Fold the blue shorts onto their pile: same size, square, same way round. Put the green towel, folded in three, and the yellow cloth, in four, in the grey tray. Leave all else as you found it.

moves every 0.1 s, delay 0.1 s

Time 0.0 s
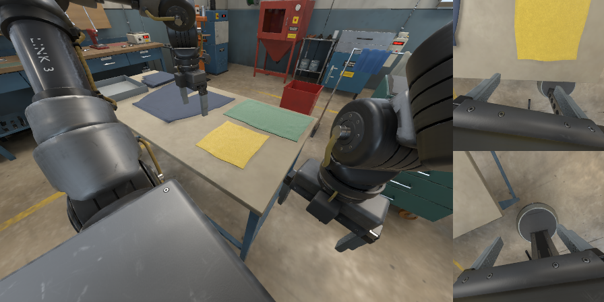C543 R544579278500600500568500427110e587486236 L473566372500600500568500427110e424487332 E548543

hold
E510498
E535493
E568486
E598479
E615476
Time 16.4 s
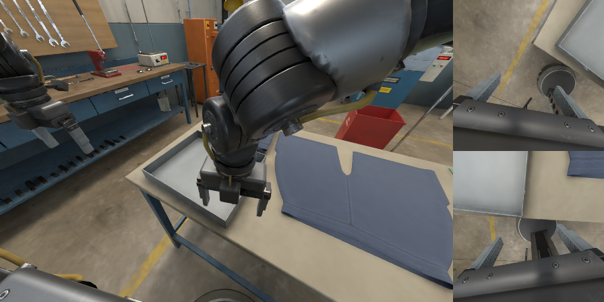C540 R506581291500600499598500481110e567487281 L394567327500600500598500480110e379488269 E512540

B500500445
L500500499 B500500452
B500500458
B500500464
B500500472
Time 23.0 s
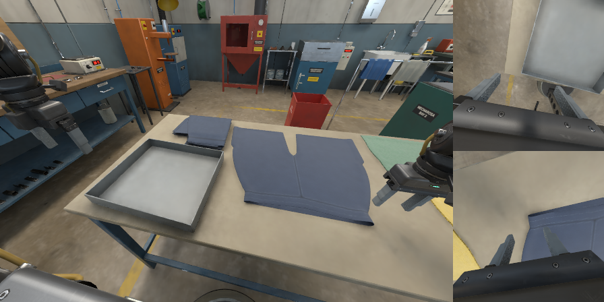C540 R615596303500600500402500520060e646514252 L394567326500600500598500480110e377488265 E512540

L497501495499503496500
L496501493499504494500
L495502492500506492500
L494503490500507490500
L494504488500509487500
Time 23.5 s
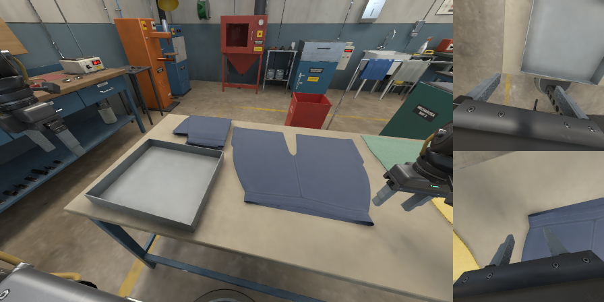C540 R615596303500600500402500520060e646514252 L392568323512599499595489472110e371493261 E512540

L496505487501511485500
L497506488502513483500
L499508489504515481500e475531487
L501510491506517479500e473538489
L503512493508517477500e473544491
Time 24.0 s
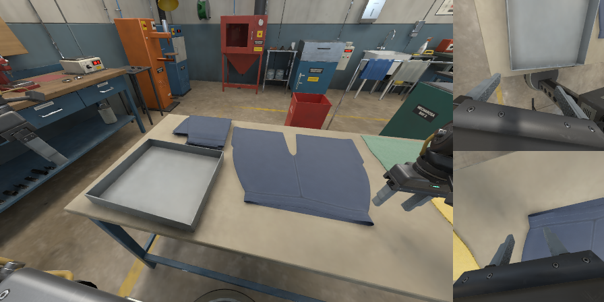C540 R615596303500600500402500520060e646515252 L391571317541591498578464449110e359507254 E512540

L505514497510517476500e476546495
L509516503513518475500e477553501
R500500500 L513519509515518475500e480557508
L518521516516517475500e484561517
L523522522517516476500e490561524
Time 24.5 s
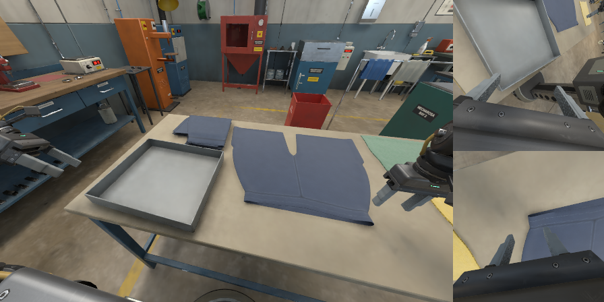C540 R615596303500600500402500520060e646515252 L396580320575566499539453421110e349534255 E512540

L529522527518517477500e496559534
L537521530519517478500e504556542
L545517533519517480500e512552547
L552512535519518482500e520544556
L558509535519518484500e527535560
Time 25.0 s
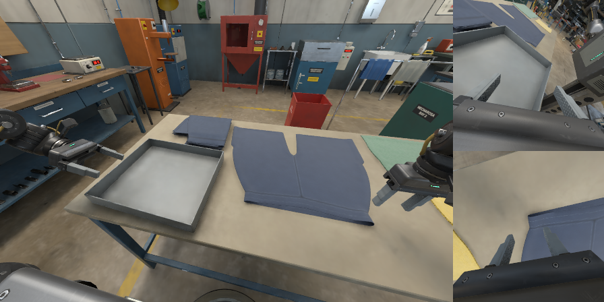C540 R615596303500600500402500520060e646514252 L415589335593536489498475403110e352561277 E512540

L564505535520518486500e533525562
L568503533519518489500e541515563
L572500532519517492500e546507563
L573498529518516496500e551498559
L574498526518515500500e554489555
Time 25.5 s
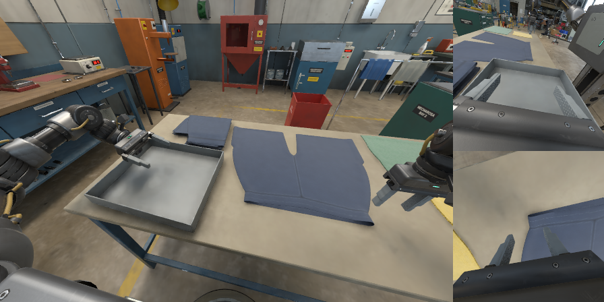C540 R615596303500600500402500520060e646514252 L450591351591527469466510407110e373567309 E512540

L573497523519515503500
L572496520520514506500
L569497517520514508500
L564498515521514510500
L559500514523514511500
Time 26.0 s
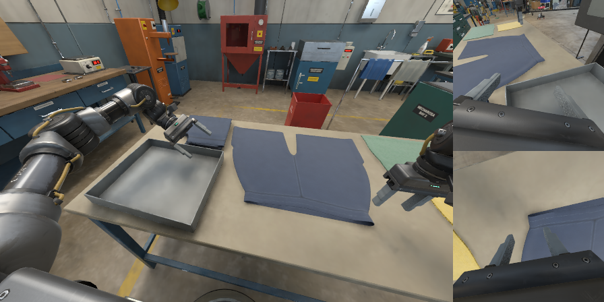C540 R614596303500600500402500520060e646514252 L485589361578548459441534427110e405554331 E512540

L551502513525513512500
L543505514526513514500
L536506516527514515500
L529507518527514516500
L523506520527515516500
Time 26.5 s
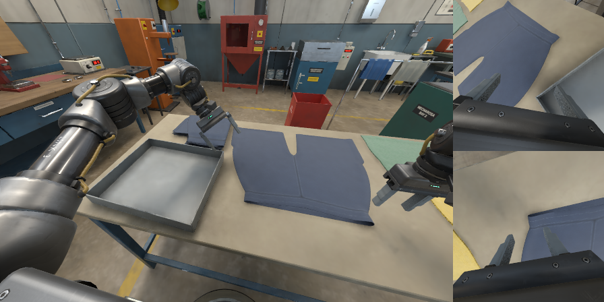C540 R614596303500600500402500520060e646514252 L506591369553580471417541462110e435535335 E512540

L517504522527515516500
L512500523526514516500
L508496523524513516500
L505493522522513515500
L504490520520512514500
